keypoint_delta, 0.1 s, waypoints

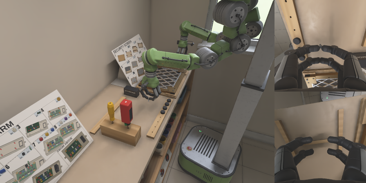R 373 606 1423, 0 100 0, -53 0 -85, 36, tips 18 -26 131, 18 26 131, -18 26 131, -18 -26 131. L 59 597 808, 0 100 0, -84 0 54, 3, tips 18 10 131, 18 -9 130, -18 -6 130, -18 6 130. Base. Camera 676, -2 56 83, 100 3 0

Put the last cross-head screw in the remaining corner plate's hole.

R500500500503500504499500496t500500501i500500500m500500500r500500500 L497498530503500500493500503t500497499i500505497m500504498r500496498 B500500500
